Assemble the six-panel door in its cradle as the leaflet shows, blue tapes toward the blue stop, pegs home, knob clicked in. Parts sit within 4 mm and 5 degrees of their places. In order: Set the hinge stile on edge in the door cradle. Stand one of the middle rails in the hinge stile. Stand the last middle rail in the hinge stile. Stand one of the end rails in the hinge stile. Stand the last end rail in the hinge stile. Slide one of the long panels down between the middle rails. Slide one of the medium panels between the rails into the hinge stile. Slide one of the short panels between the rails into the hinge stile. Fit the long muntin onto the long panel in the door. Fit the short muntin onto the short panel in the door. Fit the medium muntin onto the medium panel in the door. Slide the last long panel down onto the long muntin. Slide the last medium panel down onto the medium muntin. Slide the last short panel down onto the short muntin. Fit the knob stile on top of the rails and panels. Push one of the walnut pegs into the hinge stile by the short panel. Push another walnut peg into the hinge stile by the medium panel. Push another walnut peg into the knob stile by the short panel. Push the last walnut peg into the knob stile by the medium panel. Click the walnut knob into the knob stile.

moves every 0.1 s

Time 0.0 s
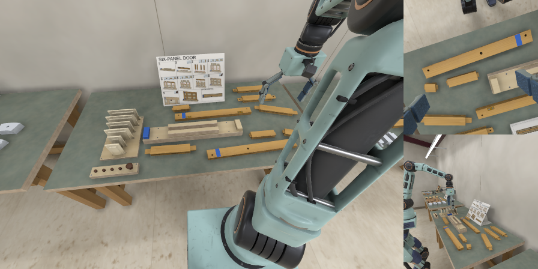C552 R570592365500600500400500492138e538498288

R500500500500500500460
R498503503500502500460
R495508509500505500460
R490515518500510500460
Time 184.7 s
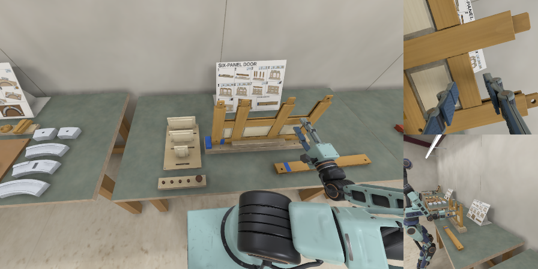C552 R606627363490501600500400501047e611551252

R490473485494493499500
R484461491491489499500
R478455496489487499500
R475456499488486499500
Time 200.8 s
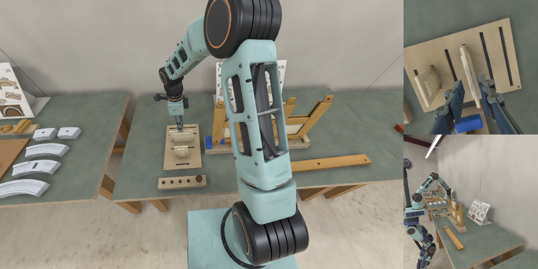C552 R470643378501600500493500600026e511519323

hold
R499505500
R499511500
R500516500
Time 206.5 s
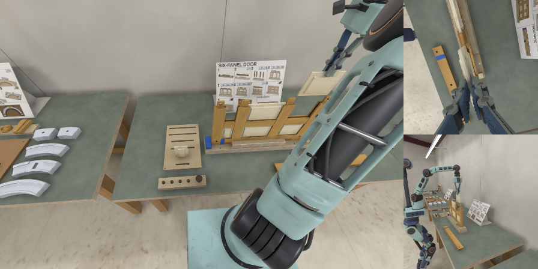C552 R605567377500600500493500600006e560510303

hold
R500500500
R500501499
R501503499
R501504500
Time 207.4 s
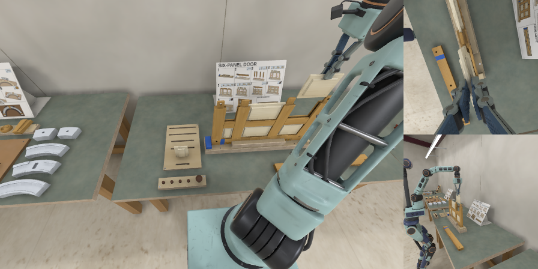C552 R606570376500600500493500600006e561510302

R500505500
R500505500
R500505500
R500505500
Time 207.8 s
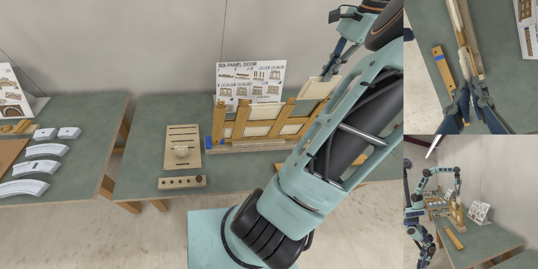C552 R606572376500600500493500600006e560510302

R500505500
R500505499
R500505499
R499505500
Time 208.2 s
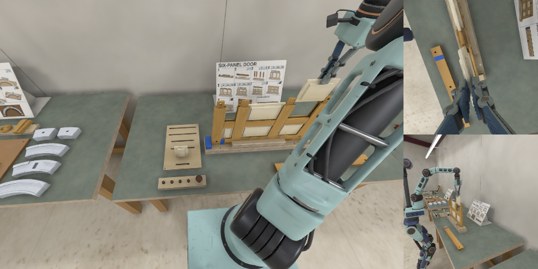C552 R606575376500600500493500600006e560509302

R499505500
R500505500
R500505500
R500505500
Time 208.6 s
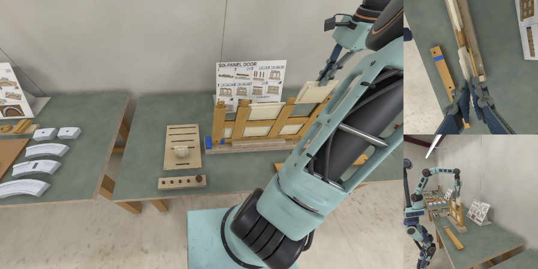C552 R606577376500600500493500600006e560509302

R500505500
hold
hold
hold
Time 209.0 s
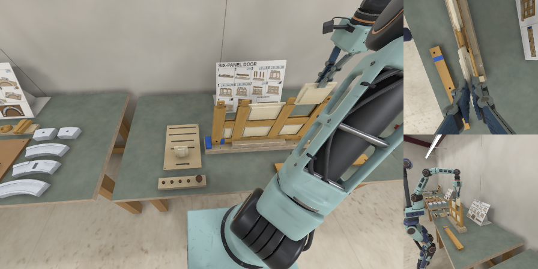C552 R606579376500600500493500600006e560509302

R500508500
R500517500
R500525500
R500528500
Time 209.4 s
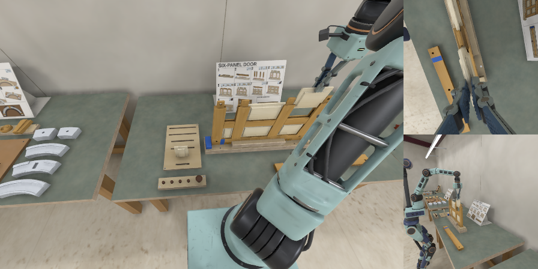C552 R606585376500600500493500600006e561510302

R499530500
R499528500
R500522500
R500515500
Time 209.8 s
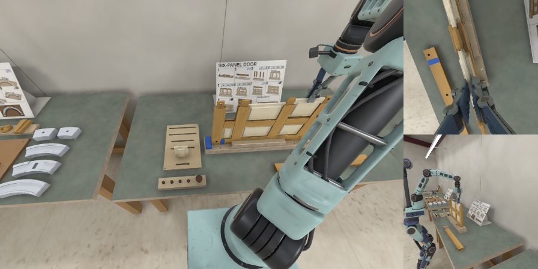C552 R606597377500600500493500600006e561511303

R500510500
R500506500500500500513
R500503500
hold
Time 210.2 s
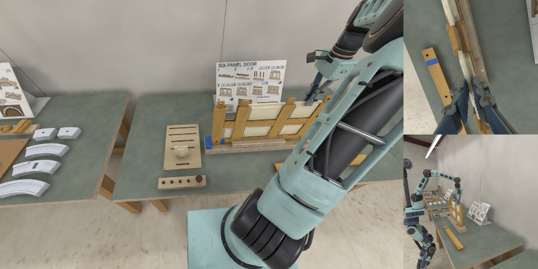C552 R606600377500600500493500600015e562511304

hold
hold
hold
hold
R500490500
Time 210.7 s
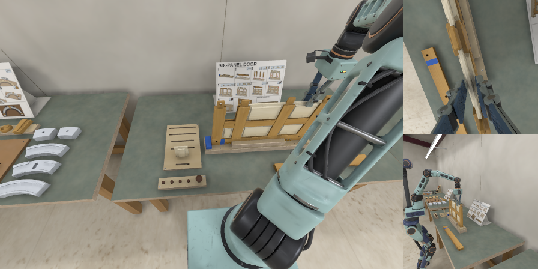C552 R606600377500600500493500600019e562511304

R500480500
R500471500
R499469498
R492474492
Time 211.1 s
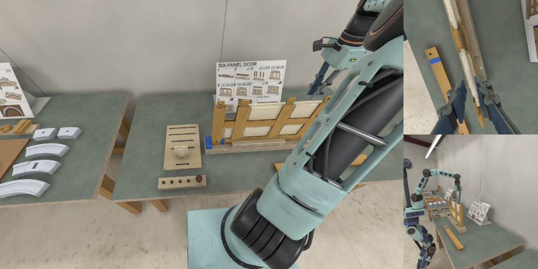C552 R606589376500600500493500600019e560510302

R482483484500500500507
R469493476
R459501472
R453507472499501500500
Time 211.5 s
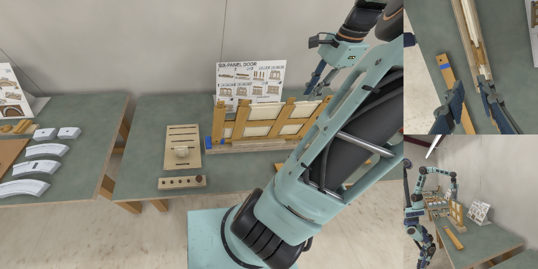C552 R593586367500600501493499600026e550502292

R451511475499502500500
R451514479500502500500
R450517482500502501500
R451518484
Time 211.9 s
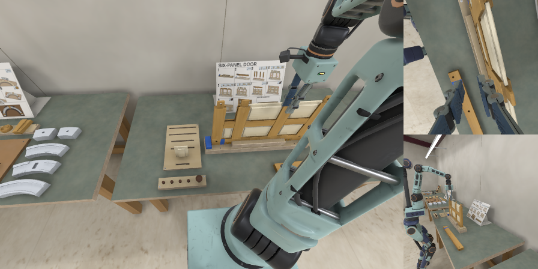C552 R572592357501600501496499600026e538496280

R451520486499502501500
R450521488
R450522490500501501500
R451523492500501501500
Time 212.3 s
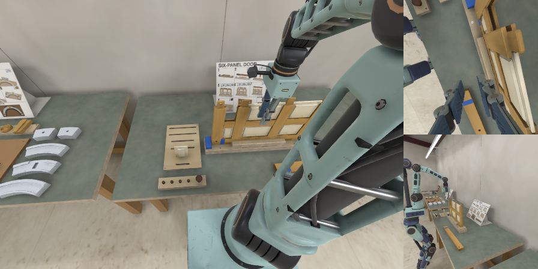C552 R550601352500600500498500600026e532495274

R450524492
R450525494
R450525495
R451525497
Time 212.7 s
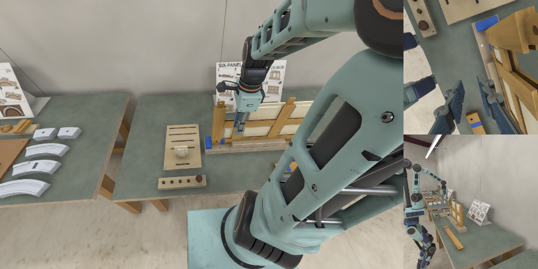C552 R529612349500600500499500600026e529495275

R451525498
R451526499e503504523
R451527500500499501500e503507529
R452526502500498501500e500509534
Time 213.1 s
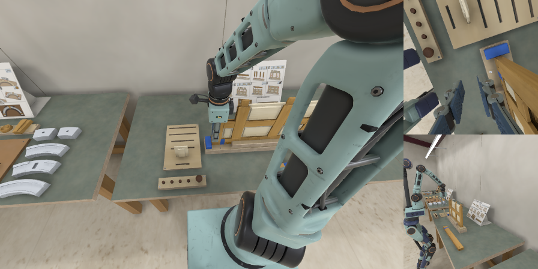C552 R508623348501600500498500600026e530497285

R450526504e495511538
R452526506501499501500e490514539
R452527507501498501500
R455525508500498501500
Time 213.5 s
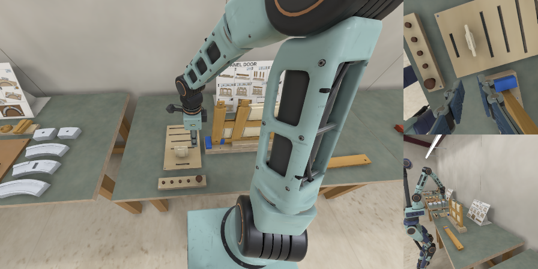C552 R486635351501600500496500600026e525504303

R459523509500498500500
R469517508
R480511505501499501500
R492504503
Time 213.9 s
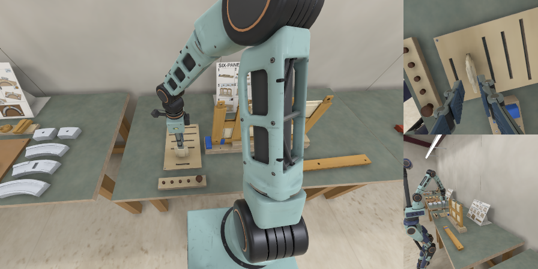C552 R472643354501600500494501600026e517510313

hold
hold
hold
hold
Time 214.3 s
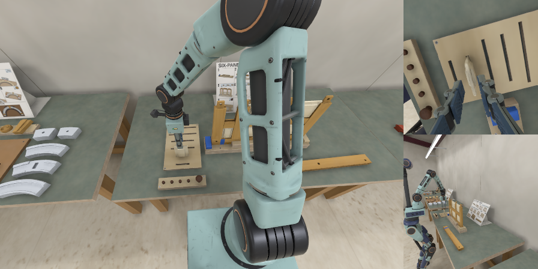C552 R472643354500600500493500600026e517510313

R500506500
R500511500
R500515500
R500516500
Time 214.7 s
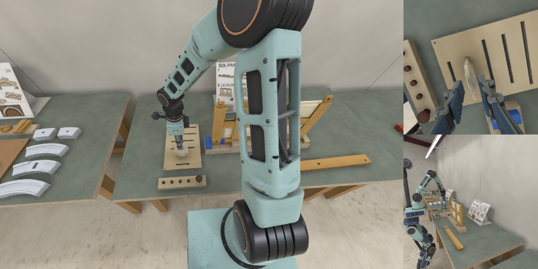C552 R472646354500600500493500600026e516512316

R500513499e499507509
R500507500
hold
R500501500
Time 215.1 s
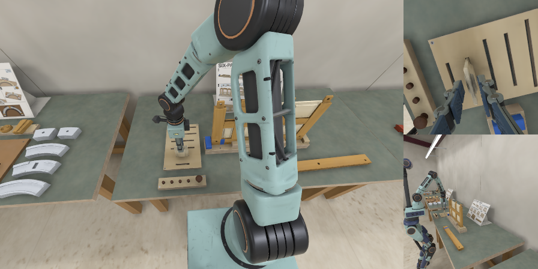C552 R472651354500600500493500600026e515514318

R500500500500500500474
hold
hold
hold
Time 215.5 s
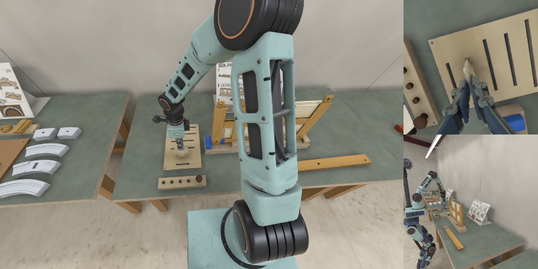C552 R472651354500600500493500600006e515514318

hold
hold
hold
hold
R500493500
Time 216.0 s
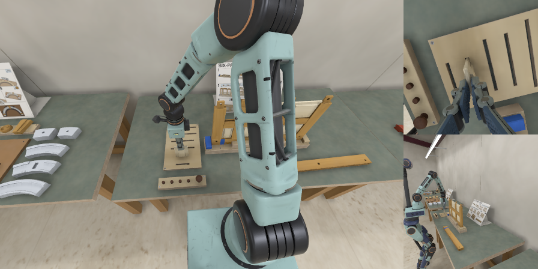C552 R472651354500600500493500600006e515514318

R500486500
R500482500
R500480500
R501480500
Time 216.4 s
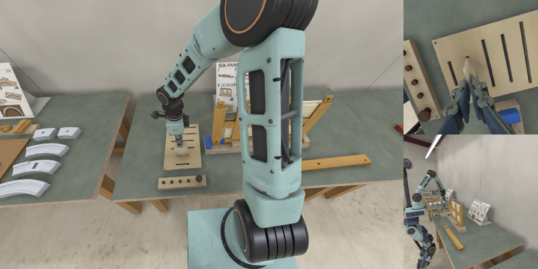C552 R472645354500600500493500600005e517511314

R502478500
R511472501
R519464502499500500500
R526458502498500500500
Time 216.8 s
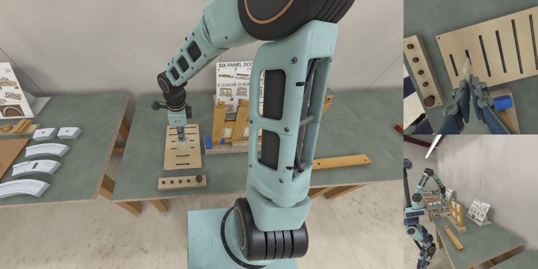C552 R476631354500600500493500600005e522505305

R528455501497500499500
R529453500497500499500
R529454499497500499500
R530454499
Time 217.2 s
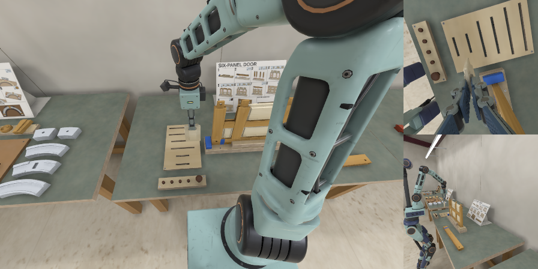C552 R489611354500600497493503600005e527499291

R531453499498500499500
R531453500
R532453502
R532454503
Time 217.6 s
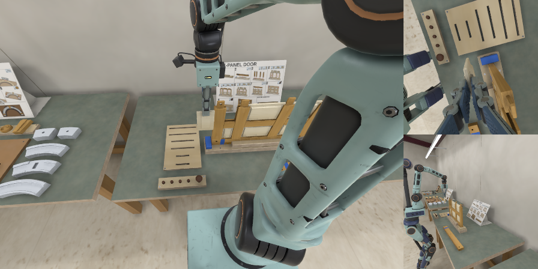C552 R500593354500600495493505600005e527496277

R532456505
R534457510500500500500
R535459516501500500500
R534464523502500499500
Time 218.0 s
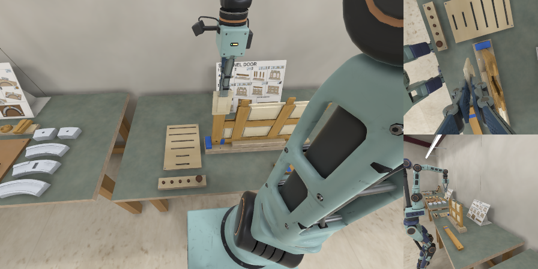C552 R516571358500600496493504600006e528495274

R532472529503500499500
R525484530
R517497525502500500500
R508508515
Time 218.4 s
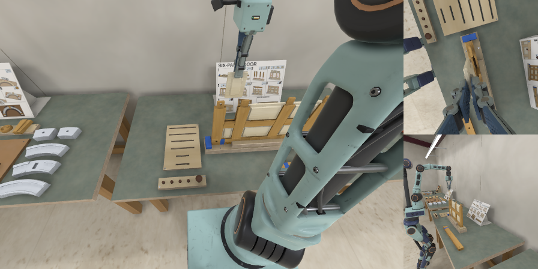C552 R526564369500600499493501600006e532497282

R502513505
R500509500
hold
R500500500
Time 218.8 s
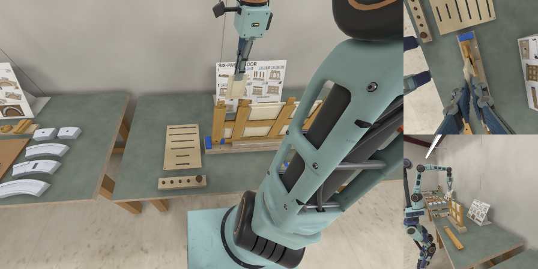C552 R527567370500600500493500600006e532497283

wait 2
R500501500
R500503500
R500504500
R500505499
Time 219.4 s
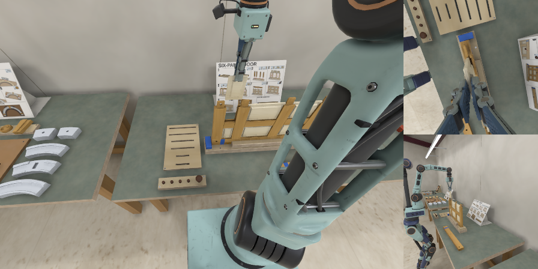C552 R527568371500600500493500600006e532497283

R500505499
R500505500
R500505500
R500505500
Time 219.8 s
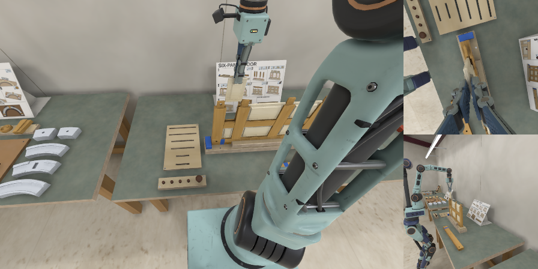C552 R527571370500600500493500600006e532497283

R500505500
R500506500
R500506500
R500505500
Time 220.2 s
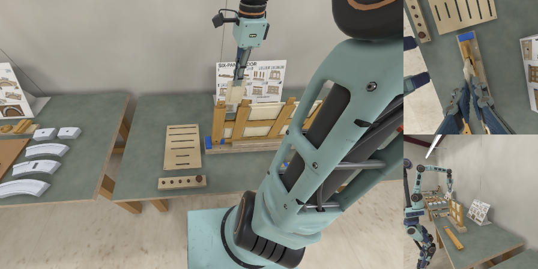C552 R527573370500600500493500600006e532497283

R500505500
R500505500
R500505500
R500506500
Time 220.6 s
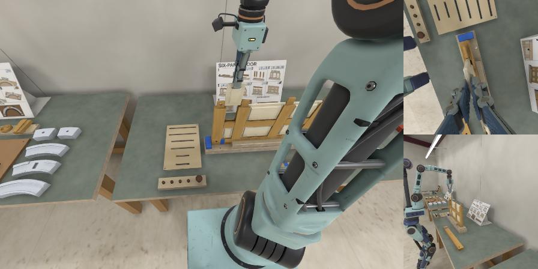C552 R527575370500600500493500600006e532497284

R500506500
R500505500
R500505500
R500505500
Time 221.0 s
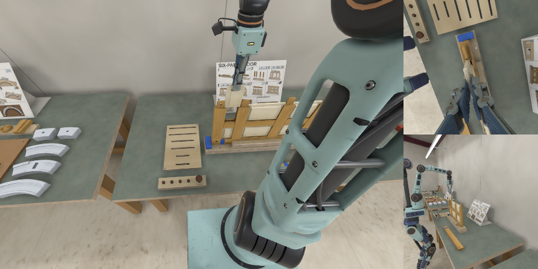C552 R527578370500600500493500600006e532497284

hold
hold
hold
R500508500
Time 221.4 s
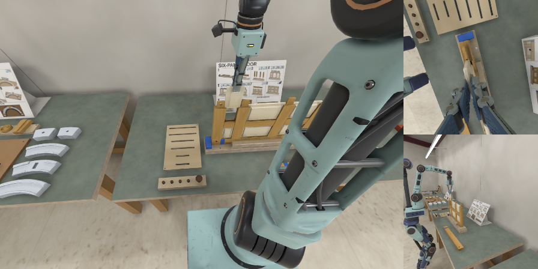C552 R527579370500600500493500600006e532497284

R501517500e505501503
R501525500
R501528500
R499530500499500500500
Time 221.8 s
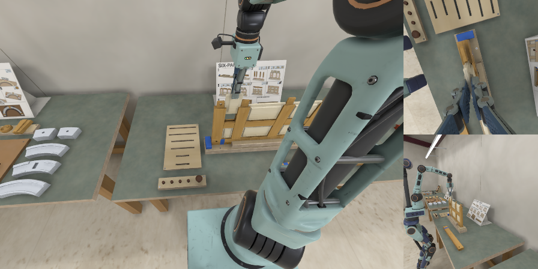C552 R527589371500600500493500600006e534498286

R499529500
R500523501
R500516500
R500509500
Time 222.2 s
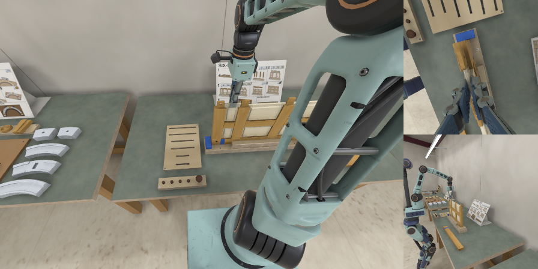C552 R527599371500600499493501600006e535499290

R500506500500500500513
R500503500
hold
hold
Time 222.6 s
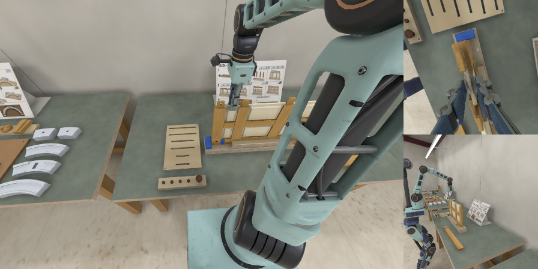C552 R527601371500600499493501600019e535499291

hold
hold
R500491500
R501482500
R501473499
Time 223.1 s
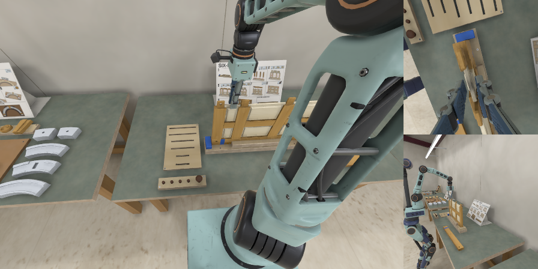C552 R527597371500600499493501600019e535498289

R500468500
R500465500
R500465500500500500540
R500473500500500500540
